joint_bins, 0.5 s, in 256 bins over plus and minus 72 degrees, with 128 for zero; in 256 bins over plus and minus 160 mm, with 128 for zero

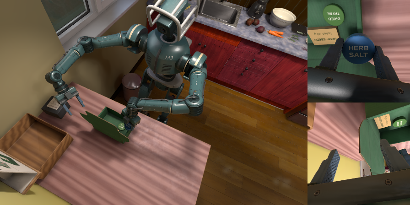R joints 85 47 -81 63 120 -72 -72, 606 -251 198, 18 62 -76, -98 15 -11, 72. L joints 103 19 -111 94 90 -67 62, 502 40 131, 21 -4 -98, 21 98 1, 52. Torso joints 444. Base. Camera 798 298 1047, -49 -20 -85, -52 85 9

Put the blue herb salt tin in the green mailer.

128 128 128 127 128 128 127 150 124 95 132 105 125 126 143 115 128 128 128 128
